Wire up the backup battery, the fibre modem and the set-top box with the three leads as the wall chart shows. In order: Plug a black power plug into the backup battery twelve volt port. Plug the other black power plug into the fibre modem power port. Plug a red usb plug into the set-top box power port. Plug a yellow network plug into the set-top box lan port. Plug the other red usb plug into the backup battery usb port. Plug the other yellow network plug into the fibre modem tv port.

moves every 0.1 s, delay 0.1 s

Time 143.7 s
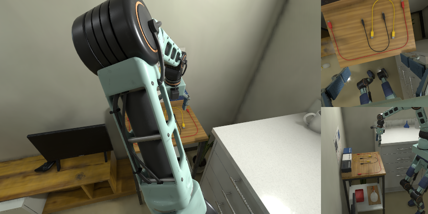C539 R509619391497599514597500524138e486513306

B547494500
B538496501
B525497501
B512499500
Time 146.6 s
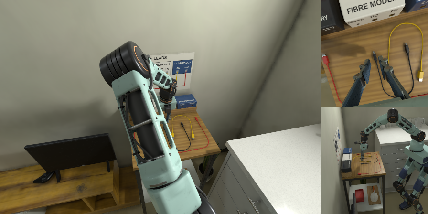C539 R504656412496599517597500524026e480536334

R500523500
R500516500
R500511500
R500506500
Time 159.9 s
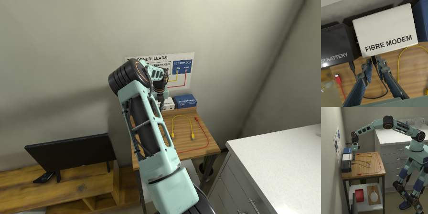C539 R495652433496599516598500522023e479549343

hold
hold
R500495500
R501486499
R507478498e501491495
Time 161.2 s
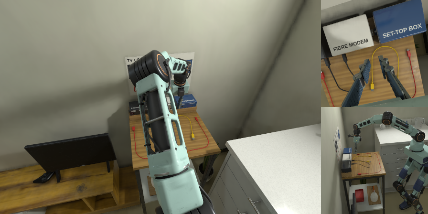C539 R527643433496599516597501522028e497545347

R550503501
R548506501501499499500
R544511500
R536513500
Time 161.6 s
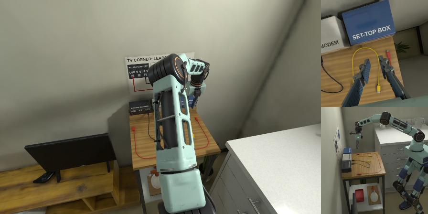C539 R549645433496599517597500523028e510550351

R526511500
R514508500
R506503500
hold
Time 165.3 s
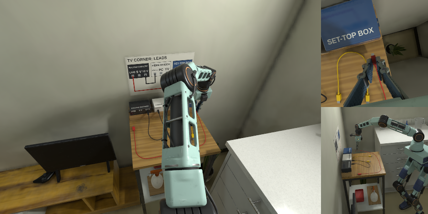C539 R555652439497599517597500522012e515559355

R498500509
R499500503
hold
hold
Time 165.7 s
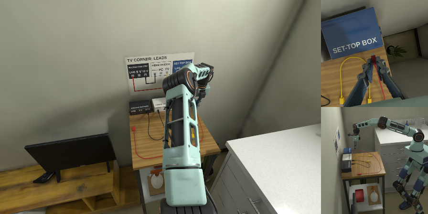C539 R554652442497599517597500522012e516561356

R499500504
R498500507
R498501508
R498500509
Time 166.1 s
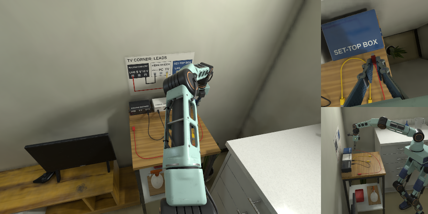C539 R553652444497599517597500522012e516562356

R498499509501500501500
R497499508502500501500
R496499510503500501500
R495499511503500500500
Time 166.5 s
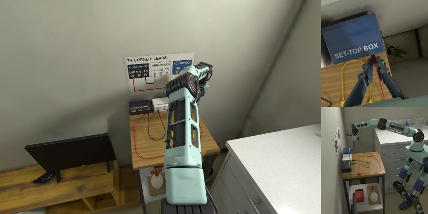C539 R553652446496599516598500522012e519566358

hold
hold
R498499503501499500500
R501500498500499500500
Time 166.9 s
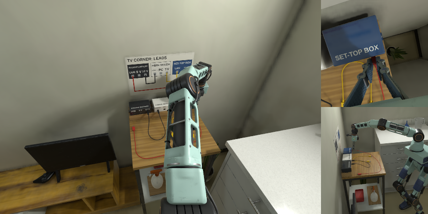C539 R553652447497599517598500522012e518566358

hold
R501500498499500500500
hold
hold
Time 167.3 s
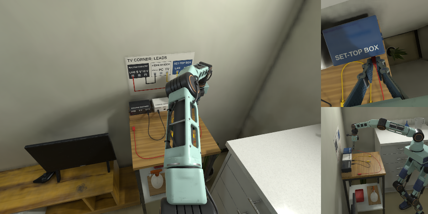C539 R553652447497599517597500522012e518566357

R501500498500500500518
hold
R500500499
hold
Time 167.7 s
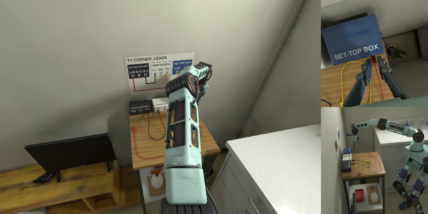C539 R553652446497599516597500522030e518565357

R500499499
R500491499500501500500
R500482498500504500500
R500480496500515500500e489489497
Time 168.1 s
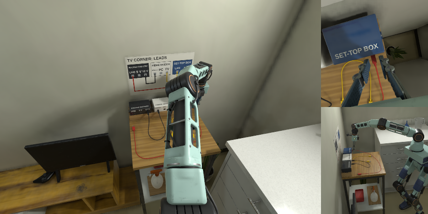C539 R553649446497599516598500521030e518563356

R500484494500526500500e482490497
R499488490500531500500e478488496
R499491487500532500500e477489495
R498494485501533500500
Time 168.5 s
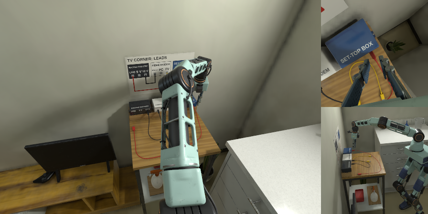C539 R553643443502599516599500488030e511559355

R497498483500533500500
R497499482500533500500
R498500483500533500500
R498501483500533500500
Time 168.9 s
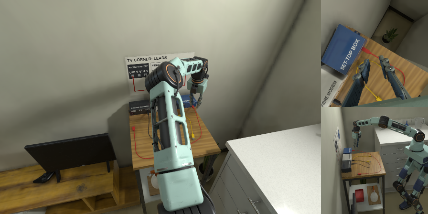C539 R552642435510599513577500437030e499555352

R497502482500533500500e481506500
R497502482500533500500
R497501483500533500500
R497501483500533500500
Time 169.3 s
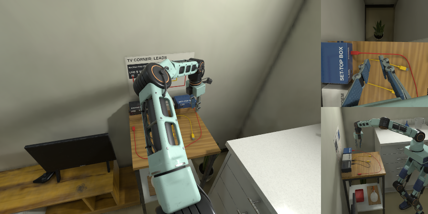C539 R551642427516599507537501407030e491556351

R497502483500533500500
R497501483500533500500
R497501483500533501500e492509501
R497502482500533501500
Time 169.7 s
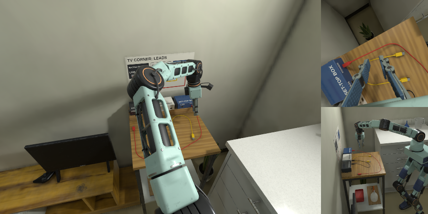C539 R550643419517599498487501401030e487559351

R497502482499532500500
R497502483500532500500
R497503483500533500500
R498504483500533500500e497507502
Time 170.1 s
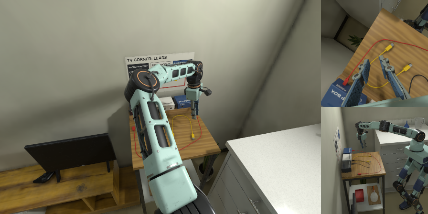C539 R548643412514599491441501419030e485561351

R497505483500533501500e498508503
R497506484500533501500
R497507484500533500500
R498507485500532500500
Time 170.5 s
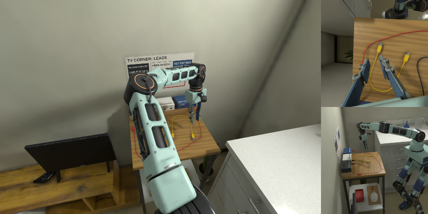C539 R547646404507599485409500459030e483564351

R497506487500529500500
R498505489499522500500e499506502
R499504493500515500500
R500503497500508500500
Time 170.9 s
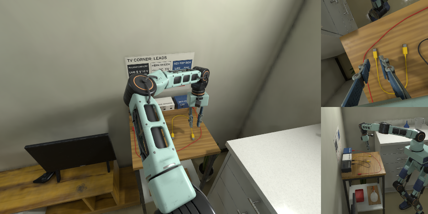C539 R546649399501598483400500497030e483566352

hold
hold
hold
R500508500500500500491
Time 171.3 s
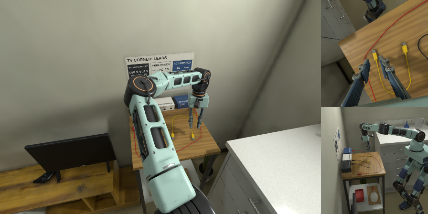C539 R546649399500599483400500501030e483566352

R500517500
R500526500
R500531500500501500500
R501529501e502517505
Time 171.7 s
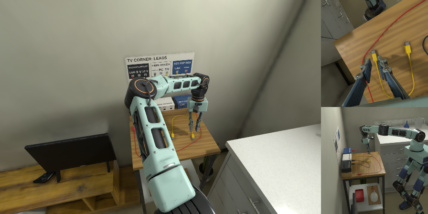C539 R546659399500598482400500502021e483571354

R501523501e501515504
R500517500
R500511500
R500506500
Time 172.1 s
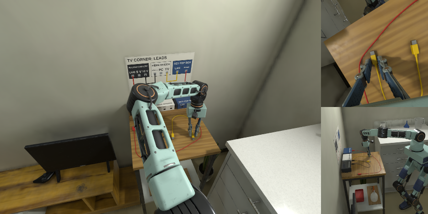C539 R547667399500598482400500503021e484575355

hold
hold
R500500500500500500479
hold
hold
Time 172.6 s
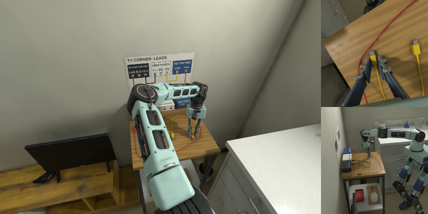C539 R546668399500598483400500503015e484575355

hold
hold
hold
hold
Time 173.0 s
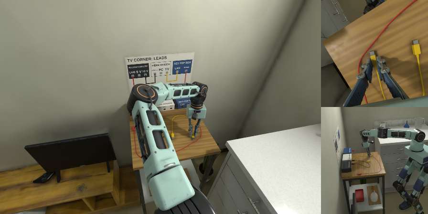C539 R546668399500598483400500503014e484576355

hold
R500492500500498500500
R500484500500494500500
R500482500500484500500
R500486500499474500500e493490495
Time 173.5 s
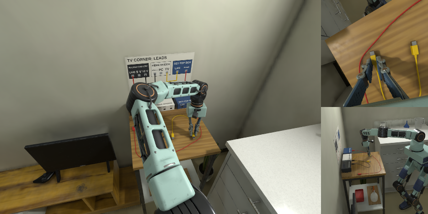C539 R547663399501599483400500495014e483572354

R500486500499468500500e490490493
R500486501500467500500e489488492
R500485501500466500500
R500486502499467499500
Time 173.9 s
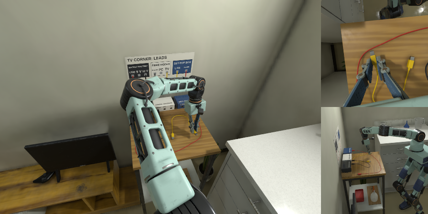C539 R547657399508599486414500449014e479566350

R500486503499467499500
R499486505499466500500
R499488506499466500500e496484491
R499489508500466500500e496485491
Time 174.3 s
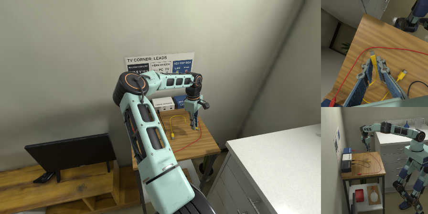C539 R546652400514598490445500417014e477560347

R497490510500466500500e499484492
R497492511500467500500e502484493
R497494513500467500500e505485494
R497495514500467500500e507486495
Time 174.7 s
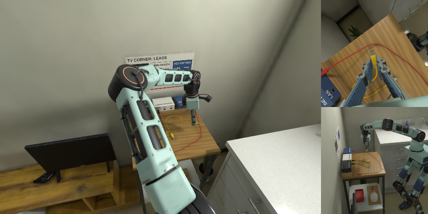C539 R545648405517599499494500400014e476553344

R497497514500466500500
R497499514500466499500
R497500514500467499500
R496500514500467500500
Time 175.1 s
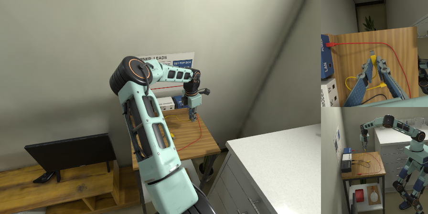C539 R544646411515598509550500413014e482546342

R496500514500466500500e516491501
R497500514500466500500
R497501514499466500500
R496500514500467500500
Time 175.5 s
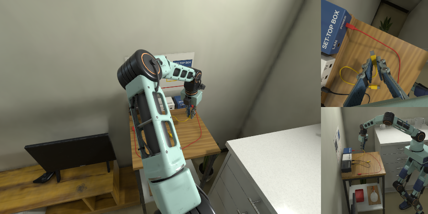C539 R542647418509598515586500449014e490542342

R496501513500467500500
R496501513500466500500
R497502513500467500500e520502506
R497503514500470500500e517507508
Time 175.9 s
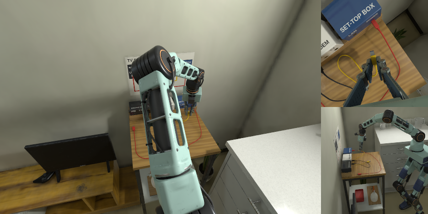C539 R540647423502598517600500492014e497541344

R495506519500481500500
R493508525500492500500
R494511524
R495511519
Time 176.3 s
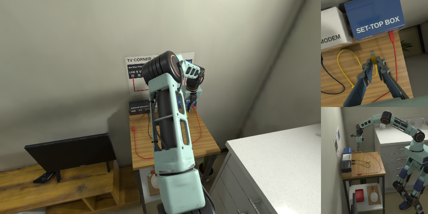C539 R538649433497599516598500522014e503549350

R497506511501500501500
hold
R501500500
hold
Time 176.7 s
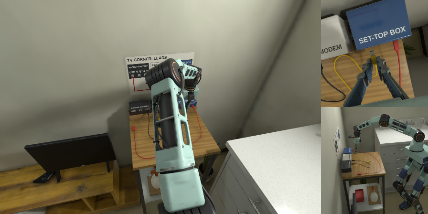C539 R537652437496598517597500522014e504552351

hold
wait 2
R500499499
hold
R501500500
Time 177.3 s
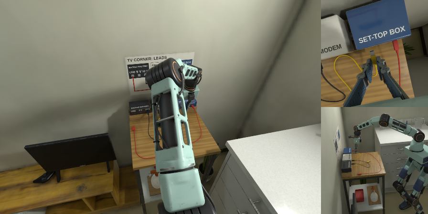C539 R537652436496598517598500522014e504551351

hold
hold
hold
R498501503
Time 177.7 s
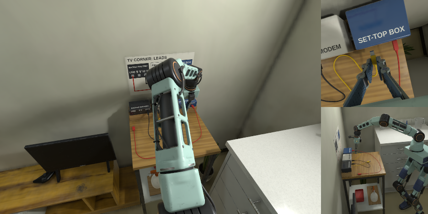C539 R537652437496598517598500522014e504552351

R498501506
R498501507
R498500508
R498501508
